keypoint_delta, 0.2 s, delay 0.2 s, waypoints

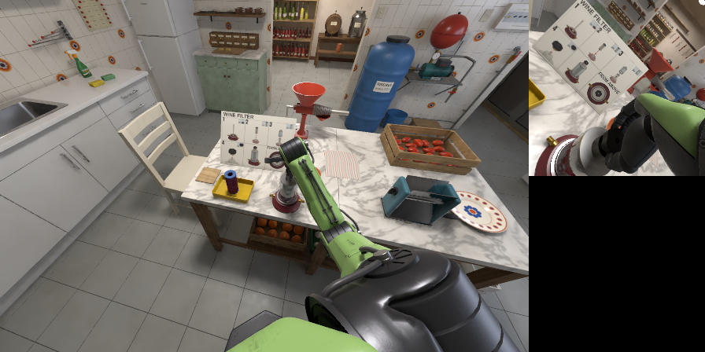R 110 545 530, 15 99 -1, 9 -1 100, 35, tips 13 22 124, 24 71 126, 7 71 124, -10 40 60. Base. Camera 1566, 0 74 68, 100 0 0

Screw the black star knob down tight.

R550505472383489578426490530t505518496i499493498m500494499r500500497 B500500500
